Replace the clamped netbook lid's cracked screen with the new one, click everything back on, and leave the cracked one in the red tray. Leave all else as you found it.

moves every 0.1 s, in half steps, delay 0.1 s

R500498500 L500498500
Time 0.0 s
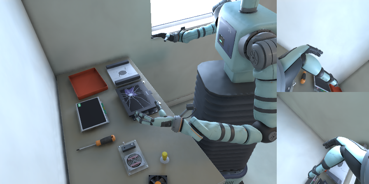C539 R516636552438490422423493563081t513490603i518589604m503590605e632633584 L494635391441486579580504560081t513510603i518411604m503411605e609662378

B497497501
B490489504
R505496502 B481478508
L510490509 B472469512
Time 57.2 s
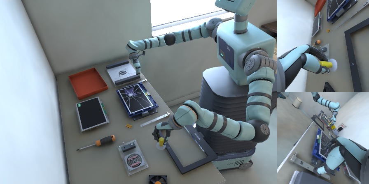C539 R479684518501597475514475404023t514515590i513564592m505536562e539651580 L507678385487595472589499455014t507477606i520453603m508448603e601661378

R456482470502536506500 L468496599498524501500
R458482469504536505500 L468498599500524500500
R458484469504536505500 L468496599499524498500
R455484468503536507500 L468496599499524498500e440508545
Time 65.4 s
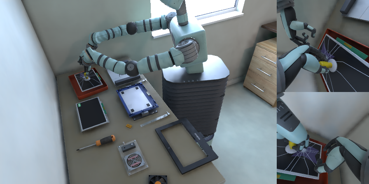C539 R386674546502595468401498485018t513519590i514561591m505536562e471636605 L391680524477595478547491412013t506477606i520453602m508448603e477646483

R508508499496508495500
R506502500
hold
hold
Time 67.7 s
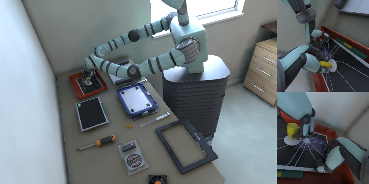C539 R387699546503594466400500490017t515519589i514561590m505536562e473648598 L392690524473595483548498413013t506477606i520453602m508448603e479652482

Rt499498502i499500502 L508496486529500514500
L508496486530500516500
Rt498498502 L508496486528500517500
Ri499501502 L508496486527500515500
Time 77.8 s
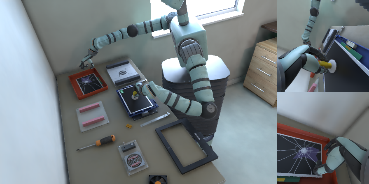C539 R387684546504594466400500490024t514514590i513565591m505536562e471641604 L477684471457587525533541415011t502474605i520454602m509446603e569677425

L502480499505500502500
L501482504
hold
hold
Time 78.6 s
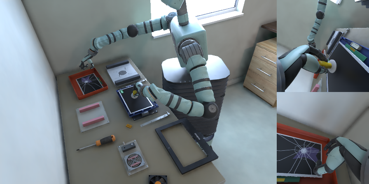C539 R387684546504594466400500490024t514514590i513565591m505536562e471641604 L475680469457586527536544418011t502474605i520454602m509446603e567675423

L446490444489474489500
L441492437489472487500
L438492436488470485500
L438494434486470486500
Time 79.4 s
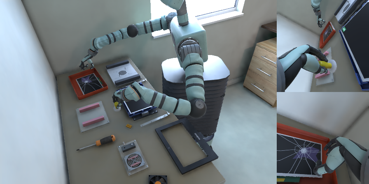C539 R387684546504594466400500490024t514514590i513565591m505536562e471640604 L449678440471596496574520436011t502474605i520454602m509446603e546658413

L438494436486470486500e434468500
L438492434486470486500e429472506
L440494435487470488500
L451496446489476489500
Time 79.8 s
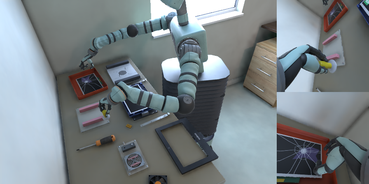C539 R387684546504594466400500490024t514514590i513565591m505536562e471641604 L436678425484597483588506453011t502474605i520454602m509446603e531652414

L464494463491482493500
L482494481494490496500
hold
hold
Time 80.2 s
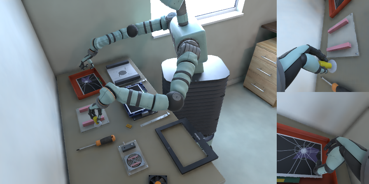C539 R387684546504594466400500490024t514514590i513565591m505536562e471641604 L429677418492597477593499463011t502474605i520454602m509446603e525650416

hold
L501496502
B493503504
B482508511
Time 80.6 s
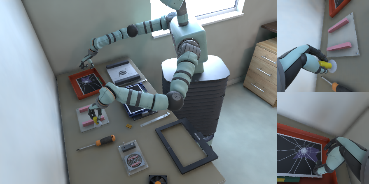C539 R387684546504594466400500490024t514514590i513565591m505536562e472641603 L429677418492597477593499463011t502474605i520454602m509446603e526650415

B469514519
B459519526
B451522531
B446523533
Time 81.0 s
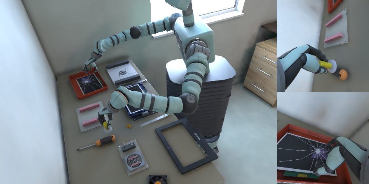C539 R402684528506594466401500484024t514514590i513565591m505536562e485641590 L453677403493597476595499469011t502474605i520454602m509446603e554649405

B445524534
B447523533
B453521529
B461518524
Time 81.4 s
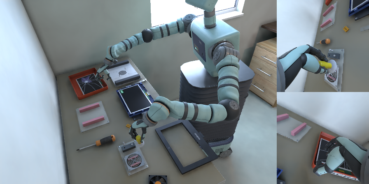C539 R426684504509594467403500475024t514514590i513565591m505536562e500641575 L488677384495597476597499477011t502474605i520454602m509446603e583650397

B471513518
B484507511
hold
hold
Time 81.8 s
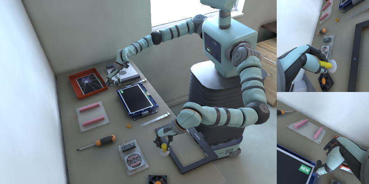C539 R443683490510594468405500469024t514514590i513565591m505536562e512641565 L511677374496597476599499483011t502474605i520454602m509446603e604650393

hold
hold
hold
hold
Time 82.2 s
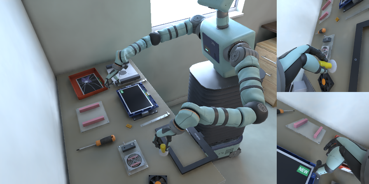C539 R441684491511594468405500469024t514514590i513565591m505536562e512641566 L510678374497597475599499483011t502474605i520454602m509446603e604650393

hold
hold
hold
hold
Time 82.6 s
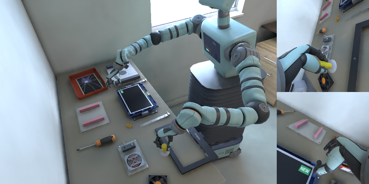C539 R442684491511594468405500469024t514514590i513565591m505536562e512641566 L510677374497597475599499483011t502474605i520454602m509446603e604650393

L505516502
L505538502
L503552501
L503554501
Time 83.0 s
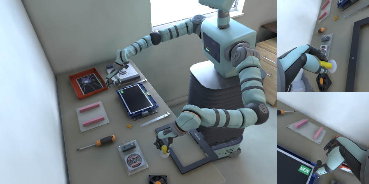C539 R442684491511594468405500469024t514514590i513565591m505536562e512641566 L510683374497597476599499483011t502474605i520454602m509446603e605654394

L501544504
L503530503
L503514503
hold
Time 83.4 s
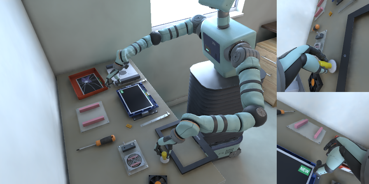C539 R442684491511594468405500469024t514514590i513565591m505536562e512641566 L510692374497597476599499483011t502474605i520454602m509446603e605657395

hold
hold
Lt505500500i501490500m502490500
Lt504519499i500490499m501489499
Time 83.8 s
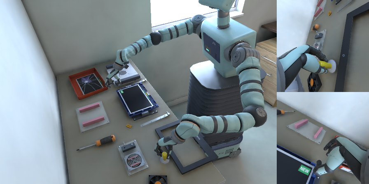C539 R442684491511594468405500469024t514514590i513565591m505536562e512641565 L510693374497597475599499483013t502475605i520453602m509446603e605657395

Lt505518499i498490499m500489498
Lt502517498i497489499m500487499
Li499486502m497494502
Lt501500499i500491503m496499503
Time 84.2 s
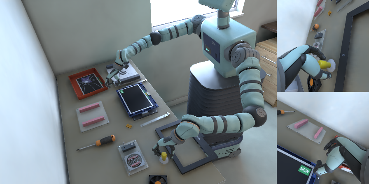C539 R442684491511594468405500469024t514514590i513565591m505536562e512641566 L510693374497597475599499483045t507492604i518439601m509430602e605658395

Lt501496501i500498503m495504503
Lt501494501i499500503
hold
Lt501497500m499501500
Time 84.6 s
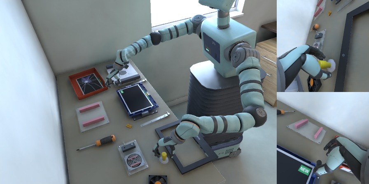C539 R442684491511594468405500469024t514514590i513565591m505536562e512641566 L510693374497597475599499483040t508487604i518434606m504434605e605657395

hold
hold
L501476502
L501456504
L497440508
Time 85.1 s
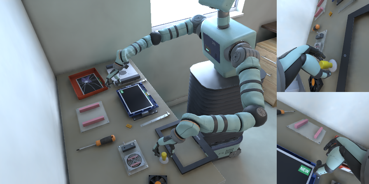C539 R442684491511594468405500469024t514514590i513565591m505536562e512641566 L510689374497597475599499483039t508486604i517434606m504434605e605655394

L492436514
L485458521
L479484528
L486494518
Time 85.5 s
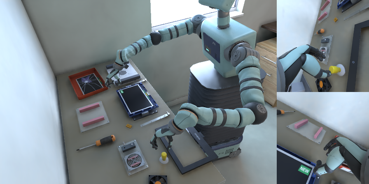C539 R442684491511594468405500469024t514514590i513565591m505536562e512641566 L507680378497597475599499483039t508486604i517434606m504434605e603652393

L497496508
hold
hold
R513494510501492502500t500501500i500499500 L486498520503504501500t503509500i497490497m500516491
R522492517501482504500i500497499 L469500540506508500500t504510495i495494488m501529463
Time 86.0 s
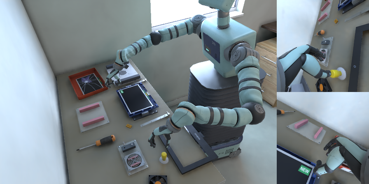C539 R442684491511594468405500469024t514514590i513565591m505536562e512641567 L506681379497597476598499483039t508486604i517434606m504435605e600652394

R530494522500474506500i500499500 L454502557508512499500t504504488i496499486m502526459
R534496525501468508500t500502500i501497500 L443502568510516498500t502499487i498505489m501512469
R536494527501466508500t500500501i500501501 L439502573512518497500t501495490i499501495
R538496526502464506500 L439504573512518497500t500498496i500502499
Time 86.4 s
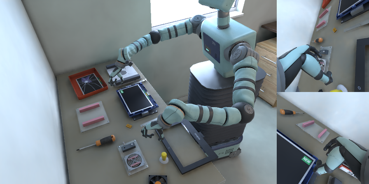C539 R447683495512595471412496453022t514515590i514563591m505536562e511643576 L496682390496598482597499474031t513491595i513432593m505463566e591654397

R540496525502464506500t500499500 L439504573512518497500t500497498i500502500
R538496526501466508500 L437504574513518499500i500502500
R539496528501466508500 L437502576511518500500t501493499i501505499m500500498
R539496528502464506500 L439504573510516498500t500499500i500502500m500500499
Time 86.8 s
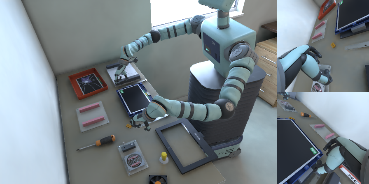C539 R456683501512596476430492429023t514515590i514564592m505536562e512646587 L480684408496600493591501459026t513487590i513435592m505464563e571655408

R538496526502464506500 L442512570510516498500t501496500i501505499m500500498
R538498526503466507500 L449522563510514498500t500502500i500498500m500500501
R537496524503466507500 L469532540506508500500
R537496524502464506500 L489538517503504501500t500502500
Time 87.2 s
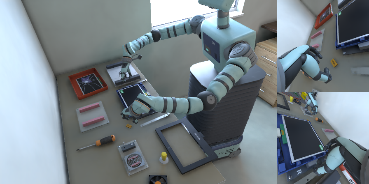C539 R464683507512598482452490413023t514515590i514564592m505536562e514648594 L468688423498600501586502449022t513485590i514437591m505464562e559653420

R539496523502464506500 L501524504
R537496524503466507500
R538496526503466507500
R538496526503466507500
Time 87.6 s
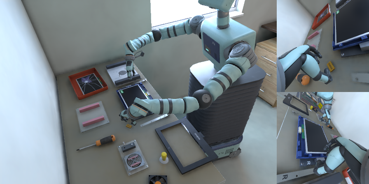C539 R472683512511599487477490403023t514515590i514564592m505536562e516650599 L467693424498600502586503448024t513486590i514435591m505464562e558654421

R537498524502466506500 L503496501
R537498524502466506500
R538496526503466507500
R538496526503464507500
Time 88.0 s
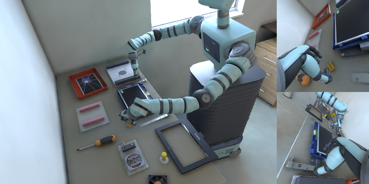C539 R479683517508599490500490400023t514515590i514564592m505536562e517650602 L467693424498600502586503448024t513486590i514435591m505464562e558654421

R538498526503464507500
R537502524503466507500
R537516522502470506500
R531534520502474506500
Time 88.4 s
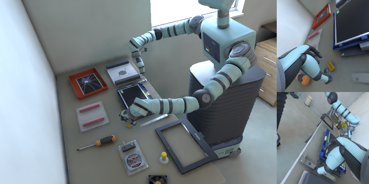C539 R488684523503600494530494405023t514515590i514564592m505536562e519651606 L467693424498600502586503448024t513486590i514435591m505464562e558654421

R518546512501484504500
R508546503500494500500
R503528501
hold
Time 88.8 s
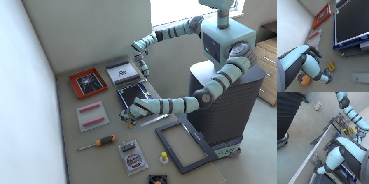C539 R491694525502600495540495408023t514515590i514564592m505536562e521656607 L467693424498600502586503449024t513486590i514435591m505464562e558654421

hold
hold
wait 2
R501496497 L504496500
hold
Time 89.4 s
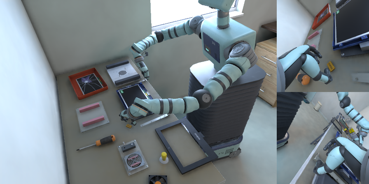C539 R491694525502600495539495408023t514515590i514564592m505536562e521656607 L467693424498600502586503449024t513486590i514435591m505464562e558654421

R502498499
hold
hold
L503510501
L502522499500498500500
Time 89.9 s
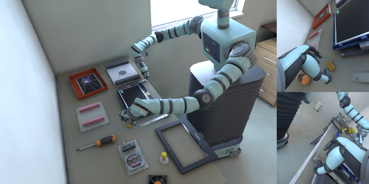C539 R491694525502600495539495408023t514515590i514564592m505536562e521656606 L467693424498600502586503448024t513486590i514435591m505464562e558654421

L503528501
L503526501
L503522501
L503516501
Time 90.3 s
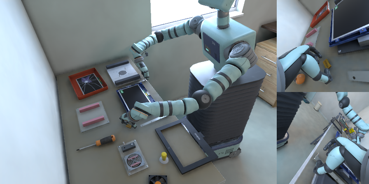C539 R491694525502600495539495408023t514515590i514564592m505536562e521656606 L467700423498600502586503449024t513486590i514435591m505464562e558657423

L503506501
hold
hold
Lt500498500i500502500
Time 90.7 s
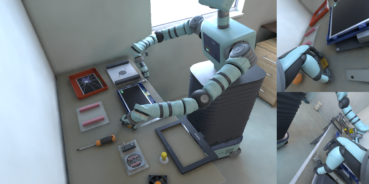C539 R491694525502600495539495408023t514515590i514564592m505536562e521656606 L466702423498600502586502449024t513486590i514435591m505464562e558657424

Lt500495500i500505500
hold
L503498503i500504501
Li500504501
Li501505500
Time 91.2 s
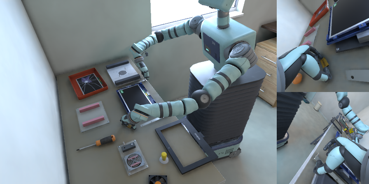C539 R491694525502600495539495408023t514515590i514564592m505536562e521656606 L466702424498600502586503449018t513482590i514440591m505464562e558657424

L504498500t501498500i501505500
Lt500501500i500501500
Lt500499500i500501500m500500498
Li500501499m500500497
Lt500497500i500502500
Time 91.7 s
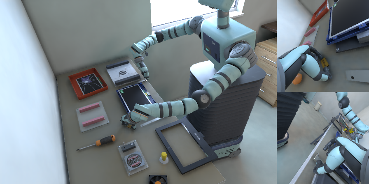C539 R491694525502600495539495408023t514515590i514564592m505536562e521656606 L466702424498600502586503449016t514481590i514442591m505464561e558657424

L504490500m500500497
L503480501
L504460505i501503499
L510444513500502500500
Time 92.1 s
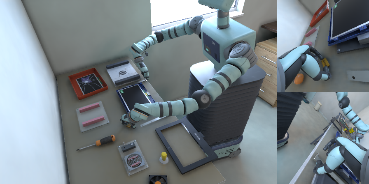C539 R491694525502600495539495408023t514515590i514564592m505536562e521656606 L466699424498600502586503449015t514480591i514443592m505464558e558657423

R503496501 L523448542500514500500
L536460574500524500500
L543478593500530500500
L546492600502532499500
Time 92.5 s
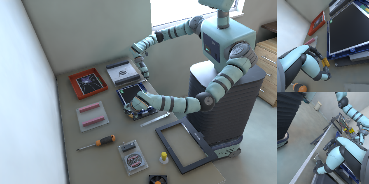C539 R491694525502600495539495408023t514515590i514564592m505536562e521656606 L473690438498600501577502437015t514480591i515443592m505464558e562659419

L548498601502534499500
L548498601502534499500
L546496602502534499500
L546498602501534497500t501498499i500503499m500500499
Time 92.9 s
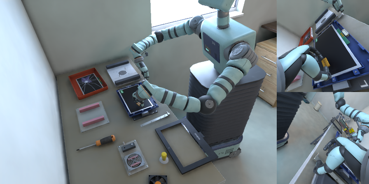C539 R491694525502600495539495408023t514515590i514564592m505536562e521656606 L483689460498600502559502420015t514480591i515443592m505464558e564664421

L546498600501532497500
L544498596502530499500
L535506572502524499500
L522514545502516499500
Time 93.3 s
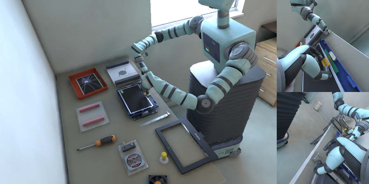C539 R491694525502600495539495408023t514515590i514564592m505536562e521656606 L492690479499600502541502409014t515480591i514443592m505464557e562667425

L511510522
L505502507
L503498501500502500500
hold
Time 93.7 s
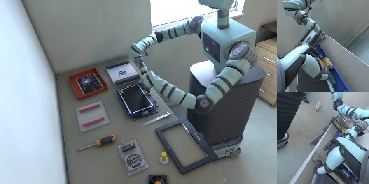C539 R491694525502600495539495408023t514515590i514564592m505536562e521656606 L493692482500600502538502407014t515480591i514443592m505464557e562668427

hold
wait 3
L501498497
hold
hold
